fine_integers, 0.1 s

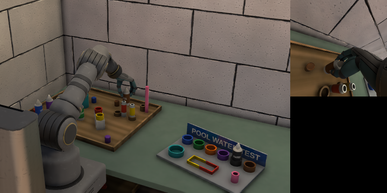R 655 72 946, 1 -1 -100, 73 -69 1, 25, tips 13 21 104, 20 59 105, 5 59 105. Base. Camera -744 -634 1692, 82 36 -44, 41 -91 2
65481,7151,94589,28784,12400,59,2505,1285,2104,10418,1979,5884,10505,527,5853,10454,0,0,0

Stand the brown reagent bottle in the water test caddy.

65454,7149,94987,28787,12411,37,1043,1386,3059,10217,1916,5472,10417,525,5524,10370,-11,6,0
